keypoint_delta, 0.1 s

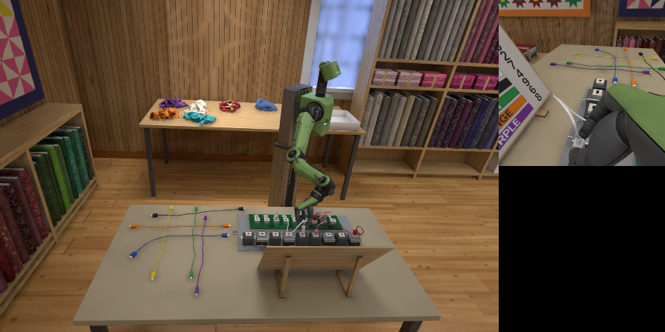R 290 858 1050, -1 83 -55, -100 -2 -1, 3, tips 16 34 124, 16 57 126, 7 45 63, -10 43 56. Base. Camera 1801, 3 47 88, 100 -6 0

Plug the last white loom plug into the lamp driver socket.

R500508500496500500505500500t501514496i502487495r500500500 B500500500
